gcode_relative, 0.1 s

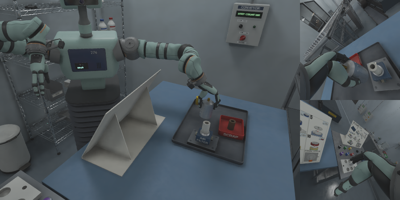R 473 -119 1133, 0 0 -100, 100 0 0, 81, tips 13 -10 103, 18 89 104, 3 89 105. L 513 510 1017, -1 -1 -100, -22 -97 1, 43, tips 12 -12 104, 20 -68 105, 6 -67 105. Base. Camera 1164 127 1454, -85 17 -50, 19 98 2

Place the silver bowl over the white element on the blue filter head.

T2 G91 G1 X13.6 Y-3.8 Z3.3 A0.0 B0.0 C0.0 S28.5
